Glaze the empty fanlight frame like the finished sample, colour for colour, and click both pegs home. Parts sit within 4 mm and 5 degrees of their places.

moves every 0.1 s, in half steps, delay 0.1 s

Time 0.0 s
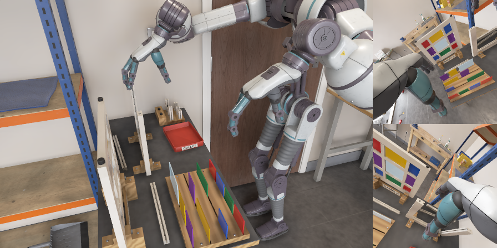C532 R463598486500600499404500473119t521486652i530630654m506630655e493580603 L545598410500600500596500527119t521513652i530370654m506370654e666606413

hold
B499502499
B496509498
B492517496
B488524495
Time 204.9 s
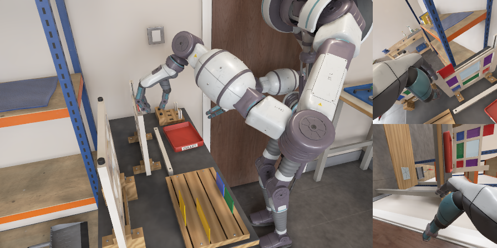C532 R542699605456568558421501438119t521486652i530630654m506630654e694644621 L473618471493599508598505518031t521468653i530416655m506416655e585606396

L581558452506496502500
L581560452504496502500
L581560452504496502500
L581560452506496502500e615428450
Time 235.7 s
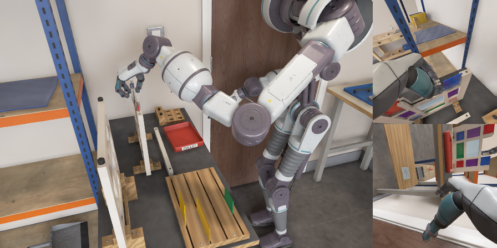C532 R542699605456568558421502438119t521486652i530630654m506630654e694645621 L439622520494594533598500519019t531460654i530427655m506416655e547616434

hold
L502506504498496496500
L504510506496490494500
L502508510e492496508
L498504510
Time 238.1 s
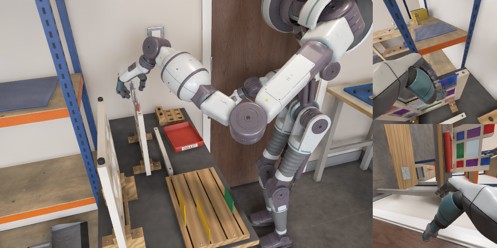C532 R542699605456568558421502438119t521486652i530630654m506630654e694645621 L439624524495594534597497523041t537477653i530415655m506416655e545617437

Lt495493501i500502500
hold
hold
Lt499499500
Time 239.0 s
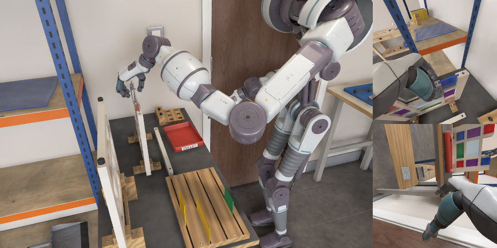C532 R542699605456568558421502438119t521486652i530630654m506630654e694645621 L439621524495594535597497523033t530469654i530417655m506416655e544616437

L516448476498500502500
L531458451496500502500
L545476429494500500500e533484439
L556488415492500498500e548486427
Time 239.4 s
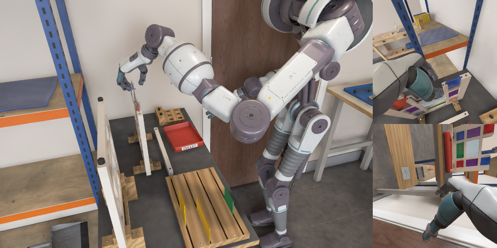C532 R542699605456568558421502438119t521486652i530630654m506630654e694644621 L445613514494595532597498524033t530469654i530417655m506416655e548612429

L560488409492500500500e556486425
L560494407492500500500e564488423
L558502407492500500500e570488425
L556510407492500500500e574486427
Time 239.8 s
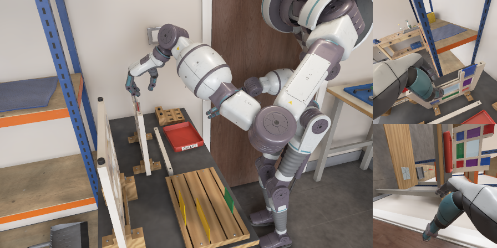C532 R542699605456568558421502438119t521486652i530630654m506630654e694644621 L458611495493596526597501524033t530469654i530417655m506416655e562610413

L554516407492498500500e579484430
L552530407490500498500
L548534409490500500500
L546542411492498500500
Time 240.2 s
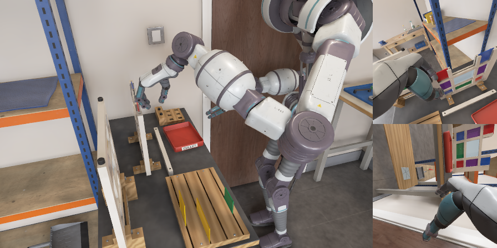C532 R542699605456568558421501438119t521486652i530630654m506630654e694644621 L470617474492598519597503525033t530469654i530417655m506416655e580607398

L546546411492500500500
L546546411492500500500
L546546411492498500500
L544548413492498500500
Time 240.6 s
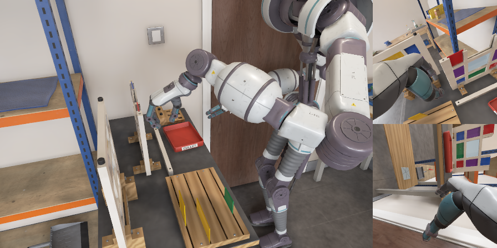C532 R542699605456568558421502438119t521486652i530630654m506630654e694644621 L480627455492599513597505525033t530469654i530417655m506416655e601601387

L544550413492500500500e589444458
L544552415492500502500e587436462
L544552415492500502500
L546556417494498500500
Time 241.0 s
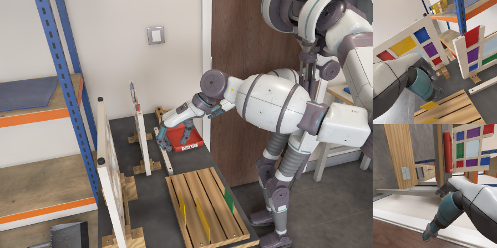C532 R542699605456568558421502438119t521486652i530630654m506630654e694644621 L490639434491599507597507525033t530469654i530417655m506416655e619588380

L544558419494498500500
L544562421494500500500
L544564421494500500500
L542564421492498502500
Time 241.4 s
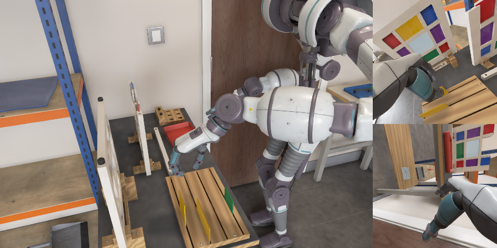C532 R542699605456568558421502438119t521486652i530630654m506630654e694644621 L499651419491600503596508525033t530469654i530417655m506416655e632574376

L542566425492498502500
L537568437
L529566449496500500500
L515556470
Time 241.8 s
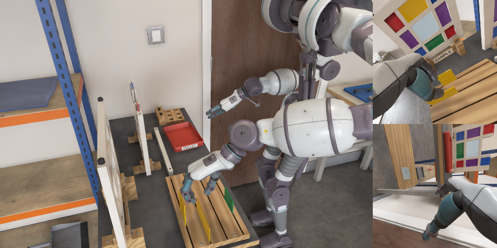C532 R542699605456568558421502438119t521486652i530630654m506630654e694644621 L507665405490599499596510525033t530469654i530417655m506416655e636567375

L506544490
L500524500
L500510500
L500504500
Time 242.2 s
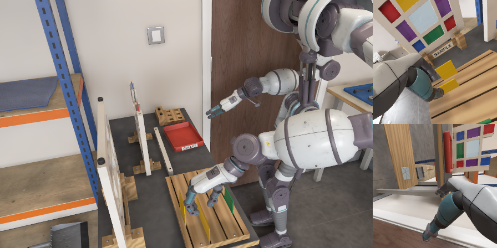C532 R542699605456568558421502438119t521486652i530630654m506630654e694645621 L507671403490600498596510525033t530469654i530417655m506416655e636570375

hold
hold
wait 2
L500508500
L502516500
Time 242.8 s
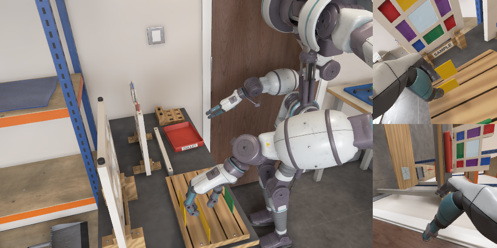C532 R542699605456568558421502438119t521486652i530630654m506630654e694645621 L507672403490600498596510526033t530469654i530417655m506416655e636571376

L502524500
L500526500
L500524500
L500520500
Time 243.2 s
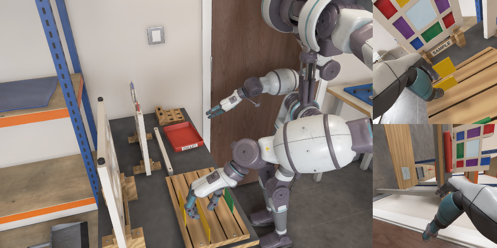C532 R542699605456568558421502438119t521486652i530630654m506630654e694644621 L507677403490600498596510525033t530469654i530417655m506416655e635575376

hold
hold
hold
hold
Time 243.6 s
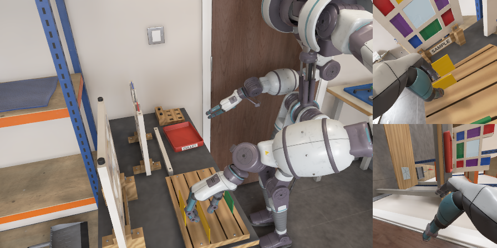C532 R542699605456568558421502438119t521486652i530630654m506630654e694645621 L507679403490600498596510526033t530469654i530417655m506416655e635576376

Lt491489499i500507500m500508499
Lt492481497i500515495m499508501
Lt494481497i500516495m499508501
Lt500482497i500515495m500508501
Lt501488498i500512496m501508499
